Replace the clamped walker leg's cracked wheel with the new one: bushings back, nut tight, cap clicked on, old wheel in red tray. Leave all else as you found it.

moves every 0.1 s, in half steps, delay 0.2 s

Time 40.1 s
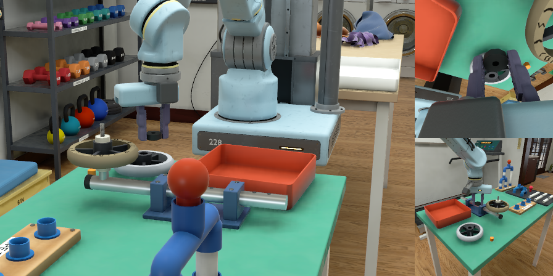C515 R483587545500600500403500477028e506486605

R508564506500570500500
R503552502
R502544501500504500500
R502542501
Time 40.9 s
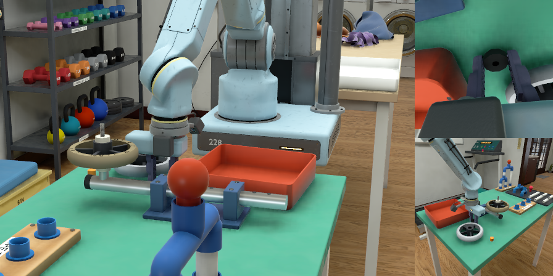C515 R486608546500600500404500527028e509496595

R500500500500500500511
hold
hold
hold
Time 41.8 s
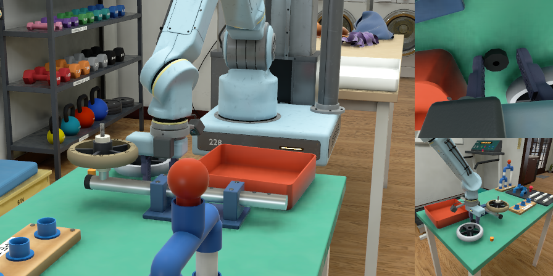C515 R486607546500600500404500527039e509496595

R499440497
R493424496e517466528
R486408488e513466531
R479402481
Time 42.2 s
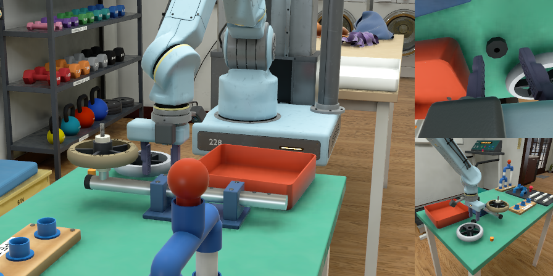C515 R486595545500600500404500527042e512490600

R465408469
R450418459
R436436448
R429456441
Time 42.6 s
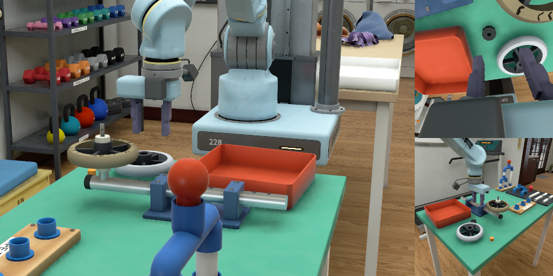C515 R480577540500600500404500527042e510486604

R436486445
R448512456
R469534474
R487550491
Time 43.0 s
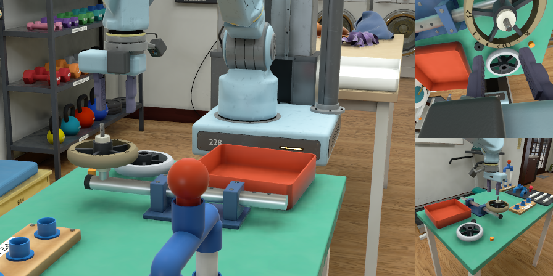C515 R467569529500600500404500527042e502496597

R498548499
R500544500
R500532500
R499524502500500500492
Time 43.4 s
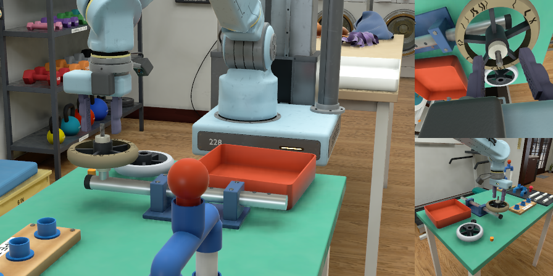C515 R464579526500600500404500527042e500501594

R499514502
R496504502
hold
hold
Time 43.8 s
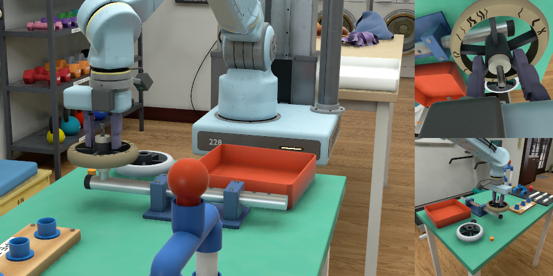C515 R463583527500600500404500527034e499502593

R498500499500500500466
hold
hold
hold
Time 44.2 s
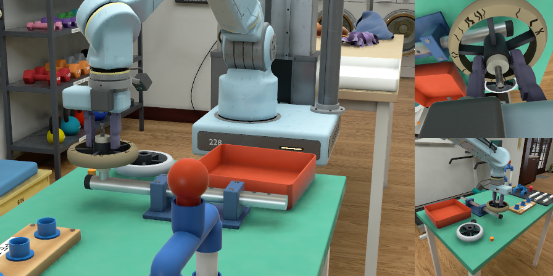C515 R463583527500600500404500527032e499502593

hold
hold
R500484500
R497468501
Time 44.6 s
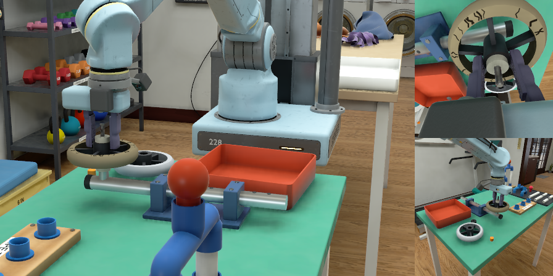C515 R463583527500600500404500527031e499502593

R493464503
R491474503
R489490502501500503500
R492502502
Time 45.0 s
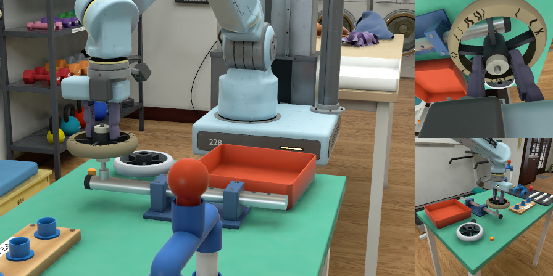C515 R463578527501600500404501527031e499500595

R492510502
R492514502
R492518502
R492522502
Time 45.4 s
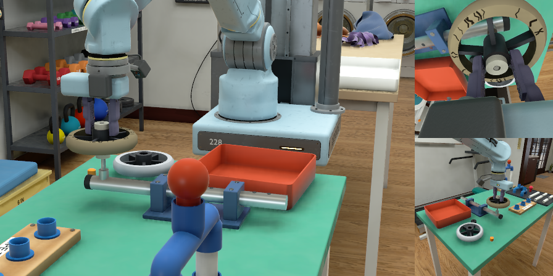C515 R463578527501600500404501527031e499501594

R497526501
R500524500
R501516498
R500504500
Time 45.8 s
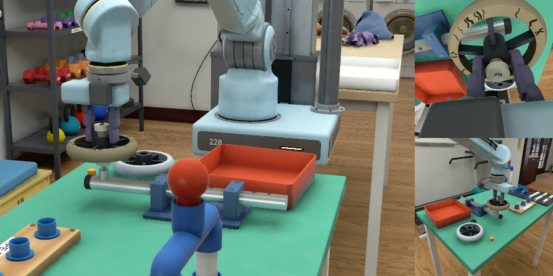C515 R463582527500600500404500527031e499502593

hold
hold
R500502500500500500510
R500502500500500500508
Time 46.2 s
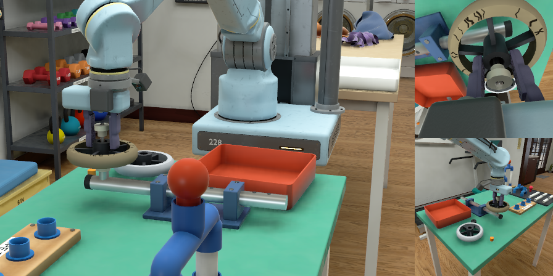C515 R463583527500600500404500527031e499502593

hold
hold
R503490499
R506474499
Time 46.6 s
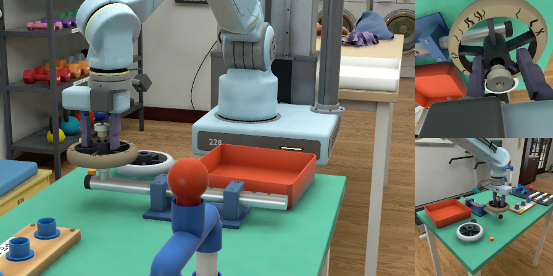C515 R463583527500600500404500527039e499502593

R503462499
R494462501
R490472501
R494486501
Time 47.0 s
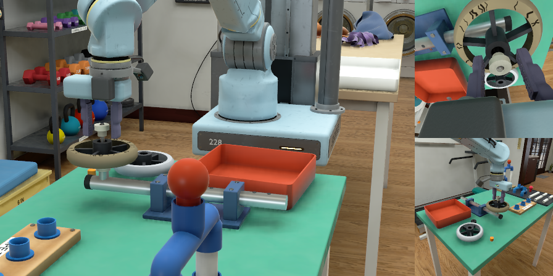C515 R463575527500600500404500527039e500500595

hold
hold
R500500500500500500461
R497500501
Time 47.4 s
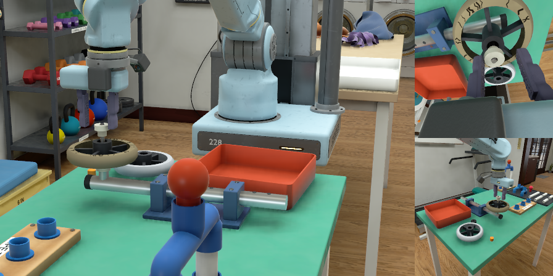C515 R462574527500600500404500527039e499499595

hold
hold
hold
hold
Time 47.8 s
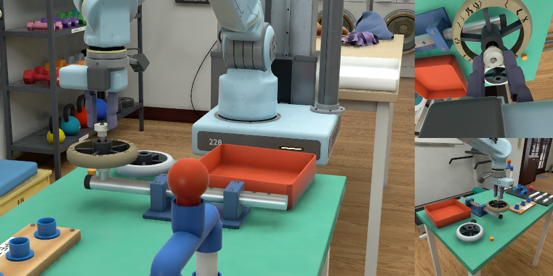C515 R462574527500600500404500527024e499499595

hold
hold
R500474500
R502448504
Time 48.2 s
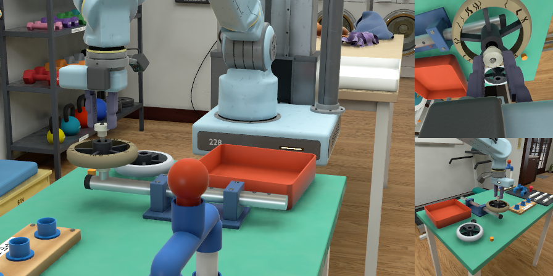C515 R462574527500600500404500527023e499499595

R508446524
R515466546
R520494567
R524518579
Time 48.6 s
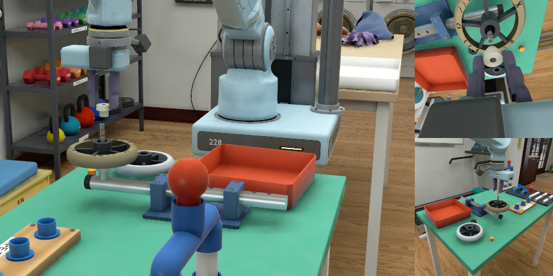C515 R464565534500600499404500527023e501492601

R527532583
R528538581
R527546578
R524548576e517478526
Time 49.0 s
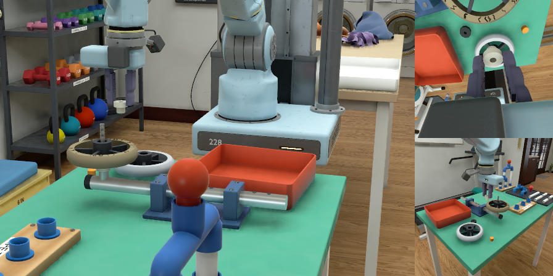C515 R469571549500600499404500527023e505481611

R523554570
R522558568
R516556552
R509546530
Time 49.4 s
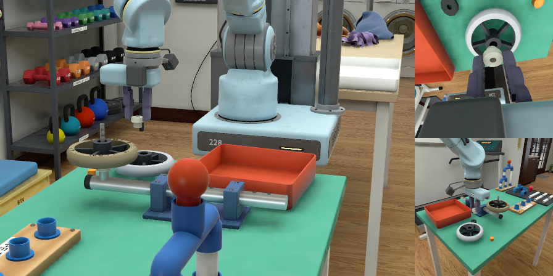C515 R474584567500600500404500527023e508478616

R504540515
R501528506
R500516500
hold
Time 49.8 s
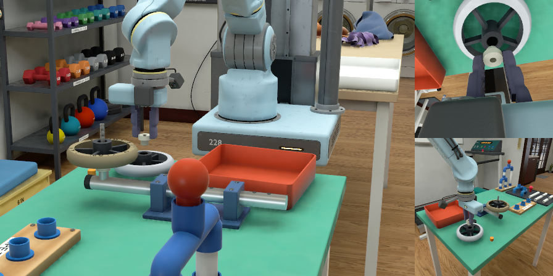C515 R475592570500600500404500527023e506480614

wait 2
R498502499
R496504495
R496508495
R498510499
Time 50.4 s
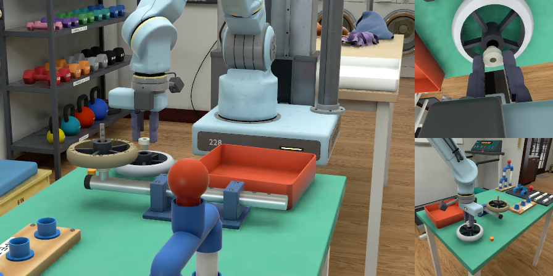C515 R474593569500600500404500527023e505480613

R499512502
R499512502
R500510500
R500512500
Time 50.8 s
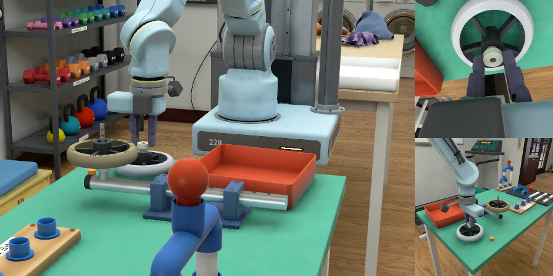C515 R474595569500600500404500527023e505481612

R500514500
R500516500
R500518500
R500518500
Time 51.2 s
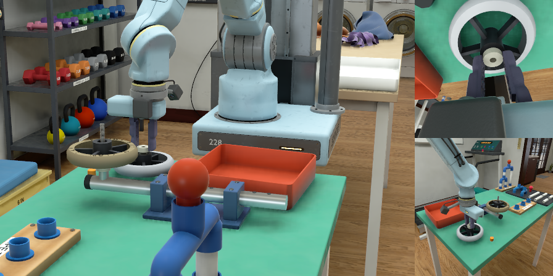C515 R474597569499600500404499527023e504482610

R500518500
hold
hold
R500510500
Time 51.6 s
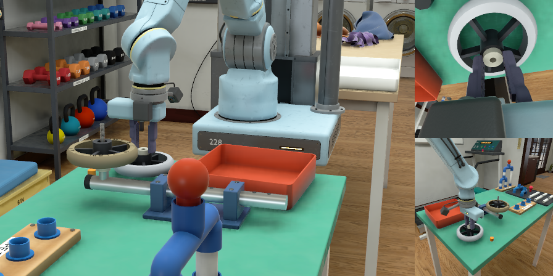C515 R474597569499600500404499527023e504483610

R500502500501500498510
R500500500
hold
hold
hold
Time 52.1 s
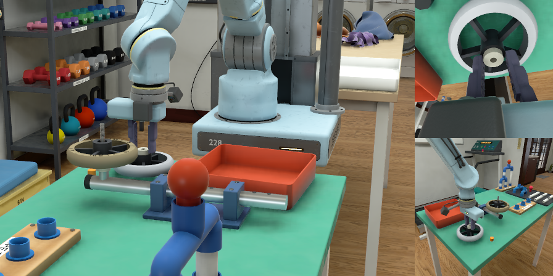C515 R474597569500600500404500527033e504483610

R503496499
R506490499
R504474498
R501460496500500500508
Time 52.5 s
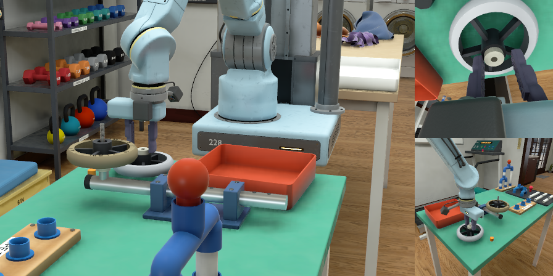C515 R475595569500600500404500527033e505482611

R494448477
R488444453
R482446433
R478450421
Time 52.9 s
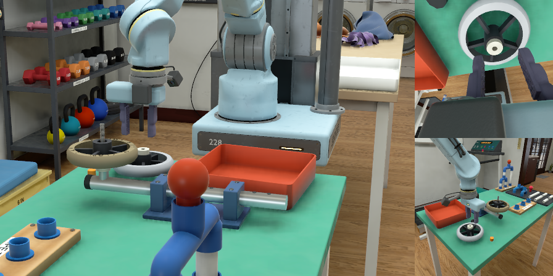C515 R474585563500600500404500527041e507479613

R475454411
R475458408
R472464405
R473470407
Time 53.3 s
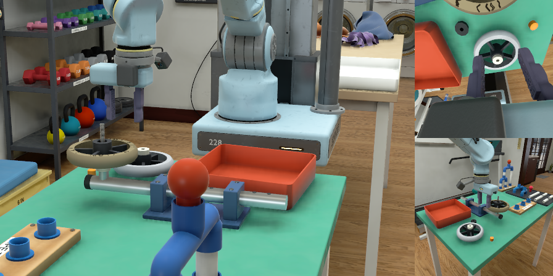C515 R468574542500600500404500527041e505485607

R478484421
R485500440
R492524466
R495544489
